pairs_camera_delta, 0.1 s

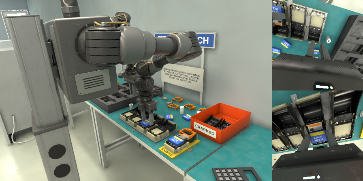R 61 161 1021, 9 93 35, 58 24 -78, 53. L -17 15 1161, 8 94 34, -58 -23 78, 20. Base. Camera 553, -8 -94 -34

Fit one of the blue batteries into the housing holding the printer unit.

R: position x=+1 y=+10 z=+4 rotation rx=+0.0 ry=+0.0 rz=+0.3 grip=-8 | L: position x=+1 y=+0 z=+1 rotation rx=-0.1 ry=+0.0 rz=+0.1
